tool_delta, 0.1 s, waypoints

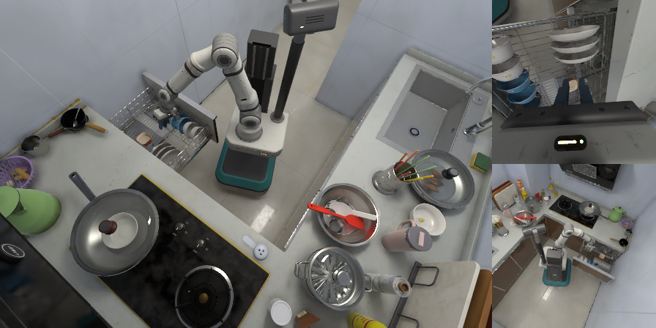R -418 1045 677, -36 90 -23, -58 -41 -71, 18. Base. Camera 1857, 3 92 40, 100 -3 0

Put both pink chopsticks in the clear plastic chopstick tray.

R567523493497511498503 B500500500
